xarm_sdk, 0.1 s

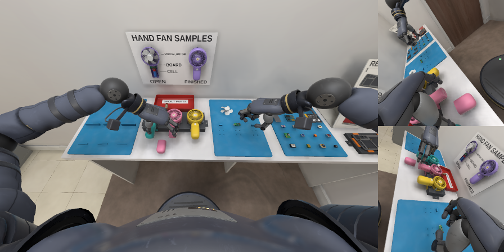R 399 -250 124, 0 0 -100, 61 79 0, 15, tips 18 26 106, 17 68 108, 6 43 74, -10 40 66, -21 39 60. L 398 97 88, 0 1 -100, 6 100 1, 88, tips 15 5 124, 24 -98 125, 6 -99 125, -10 -41 63, -22 -40 58. Base. Head -2 55. Camera 121 -2 522, 57 -2 -82, -4 -100 0
right.set_servo_cartesian([399.1, -250.1, 124.4, 180.0, -0.1, 142.1])
right.set_gripper_position(129)
right.move_thumb(17.5, 26.2, 105.8)
right.move_index(17.2, 68.4, 107.5)
right.move_middle(6.4, 43.2, 74.1)
right.move_ring(-9.7, 40.0, 66.1)
right.move_little(-21.4, 39.2, 59.6)
left.set_servo_cartesian([398.4, 97.2, 87.8, 179.7, 0.0, 176.8])
left.set_gripper_position(780)
left.move_thumb(14.6, 4.8, 124.3)
left.move_index(24.0, -98.1, 125.4)
left.move_middle(6.1, -98.5, 125.3)
left.move_ring(-9.6, -41.0, 62.8)
left.move_little(-21.6, -39.5, 58.2)
base.move(0.0, 0.0, 0.0)
head.move(-2.0, 55.0)

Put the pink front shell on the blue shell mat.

right.set_servo_cartesian([400.0, -250.0, 124.1, 180.0, -0.1, 142.1])
right.set_gripper_position(131)
right.move_thumb(17.5, 27.1, 105.4)
right.move_index(17.2, 68.3, 107.5)
right.move_middle(6.5, 43.2, 74.2)
right.move_ring(-9.8, 40.1, 65.3)
right.move_little(-21.2, 39.3, 59.7)
left.set_servo_cartesian([441.9, 79.7, 92.7, 179.7, -0.1, 176.8])
left.set_gripper_position(783)
left.move_thumb(14.7, 4.7, 124.4)
left.move_index(23.9, -98.1, 125.3)
left.move_middle(6.0, -98.8, 125.2)
left.move_ring(-9.6, -40.9, 63.6)
left.move_little(-21.3, -39.5, 58.5)
base.move(0.1, 0.0, 0.0)
head.move(-1.9, 54.9)
